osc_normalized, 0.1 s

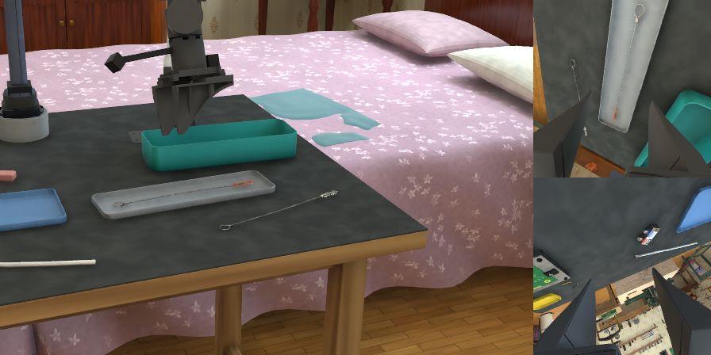R 329 -358 133, 52 36 -77, -22 93 28, 75. L 332 229 112, 34 7 -94, -93 -15 -34, 75. Camera 1692 -44 600, -88 28 -38, 29 96 4

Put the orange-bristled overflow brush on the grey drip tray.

done
